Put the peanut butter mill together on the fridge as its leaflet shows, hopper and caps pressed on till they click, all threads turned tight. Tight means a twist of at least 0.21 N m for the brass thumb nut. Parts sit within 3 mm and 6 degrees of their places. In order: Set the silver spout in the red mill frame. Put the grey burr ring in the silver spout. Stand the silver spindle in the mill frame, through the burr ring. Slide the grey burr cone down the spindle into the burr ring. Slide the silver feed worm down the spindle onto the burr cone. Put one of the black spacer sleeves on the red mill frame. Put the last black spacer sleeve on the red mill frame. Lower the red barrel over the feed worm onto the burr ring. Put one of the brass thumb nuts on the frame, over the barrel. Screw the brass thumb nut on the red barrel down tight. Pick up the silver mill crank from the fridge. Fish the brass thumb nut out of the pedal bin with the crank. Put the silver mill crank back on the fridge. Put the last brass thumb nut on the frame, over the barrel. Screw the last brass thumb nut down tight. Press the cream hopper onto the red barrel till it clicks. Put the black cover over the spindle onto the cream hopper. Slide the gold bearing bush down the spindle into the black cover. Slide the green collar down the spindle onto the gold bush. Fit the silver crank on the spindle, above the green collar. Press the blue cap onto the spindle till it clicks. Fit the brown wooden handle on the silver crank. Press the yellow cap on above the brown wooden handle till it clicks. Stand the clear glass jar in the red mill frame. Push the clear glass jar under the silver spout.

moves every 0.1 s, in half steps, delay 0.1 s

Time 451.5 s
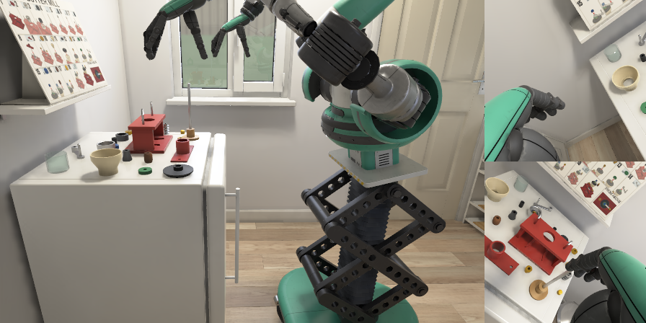C521 R491512555501600500401501488096t515488623i521606624m504606625r487607622l472604602e572499610 L463509444501600500599500512096t515512623i521394624m504394625r487393622l472396602e538503394

hold
B502497497
B508488488
B515475476
B522463465
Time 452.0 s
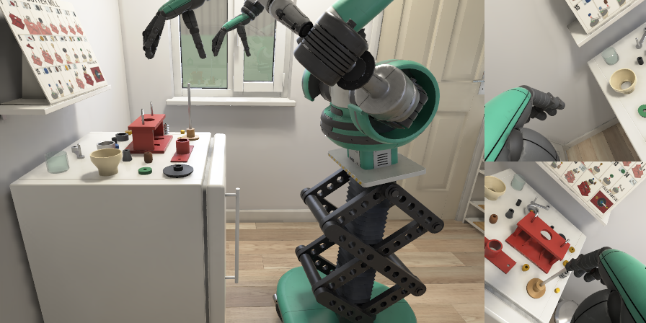C521 R490511561500600501400501491096t515488623i521606624m504606625r487607622l472604602e572499615 L459508450500600501600500509096t515512623i521394624m504394625r487393622l472396602e532503400

B528453457
R496504511 L496500511 B532446450
B533443447
B532445448
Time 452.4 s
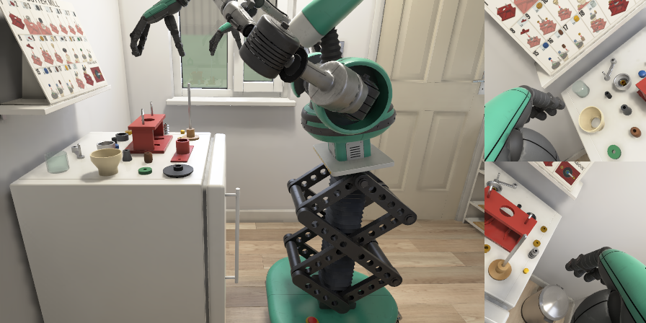C521 R485512596501600500400501504096t515488623i521606624m504606625r487607622l472604602e575499637 L439509491501600500600499496096t515512623i521394624m504394625r487393622l472396602e506503429

B530449452
B526456458
B520466468
B513479480
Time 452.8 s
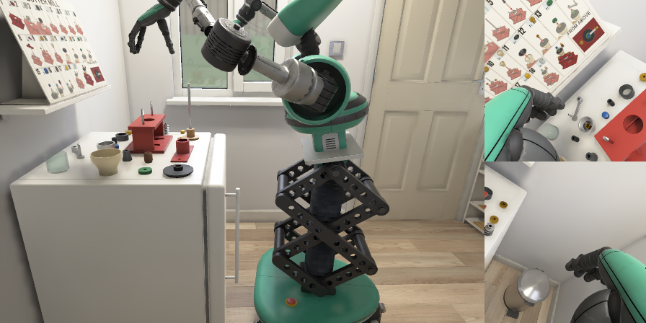C521 R486513626501600499401501516096t515488623i521606624m504606625r487607622l472604602e579499655 L428509527501600499599499484096t515512623i521394624m504394625r487393622l472396602e487503458

hold
hold
hold
hold
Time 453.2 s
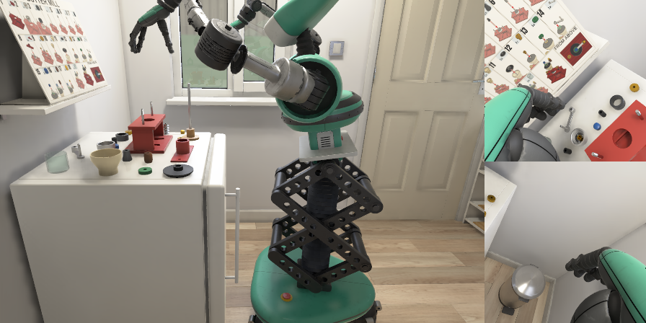C521 R487512628501600500401501517096t515488623i521606624m504606625r487607622l472604602e580499658 L427508530500600500598500483096t515512623i521394624m504394625r487393622l472396602e485503461

hold
hold
hold
hold
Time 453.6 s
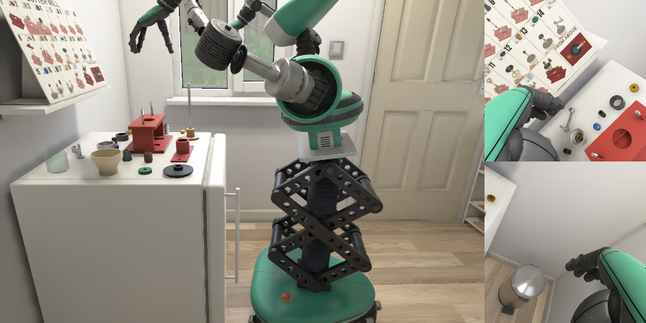C521 R486512629501600500401501517096t515488623i521606624m504606625r487607622l472604602e580499658 L427509531501600500598499482096t515512623i521394624m504394625r487393622l472396602e485503461

hold
hold
hold
R498508501e497508500 L498508501e488524507
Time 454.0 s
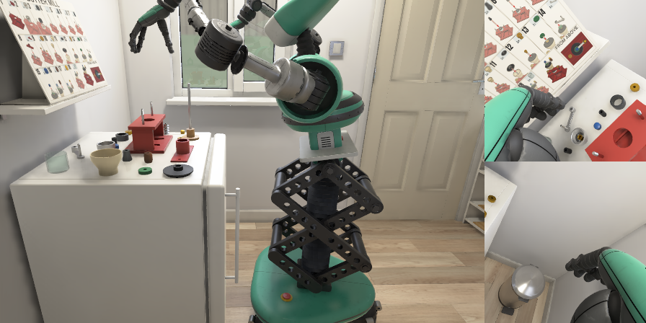C521 R486512629501600500401501517096t515488623i521606624m504606625r487607622l472604602e580499658 L427509531500600500598499483096t515512623i521394624m504394625r487393622l472396602e485503461

R497524500e492526503 L496526501e470562516
R494546499500500497500e485548507 L493550501499500498500e457596524
R493556501e485564510 L494560502e457606526
R496558501e485570510 L496560501e460604527
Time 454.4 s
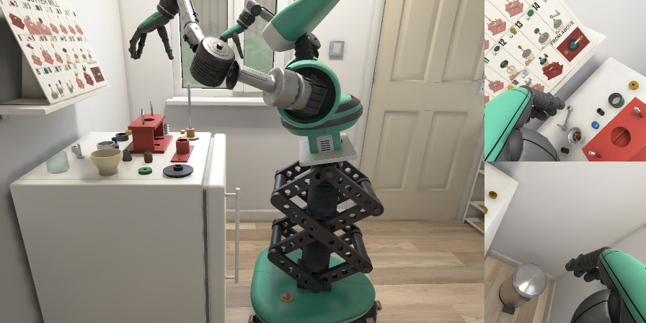C521 R485520629502600500401502517096t515488623i521606624m504606625r487607622l472604602e578507659 L426517531501600500598499483096t515512623i521394624m504394625r487393622l472396602e478519465

R501548502e486568508 L501546502e466590527
R506536501e488562507 L506534498500500500500e468578528
R509524498e488554502 L509522498e476556521
R509508498500500503500e496532498 L509506498e485524510
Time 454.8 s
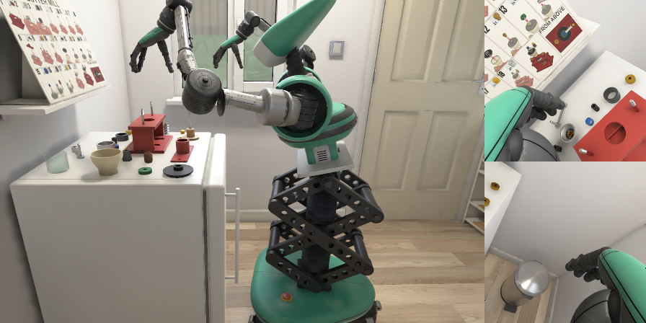C521 R486529629502600500401502517096t515488623i521606624m504606625r487607622l472604602e575520660 L427526531501600500598499483096t515512623i521394624m504394625r487393622l472396602e472536469

Re500512497 L506494501
R504492499 L506490501501500502500
L504500499
hold
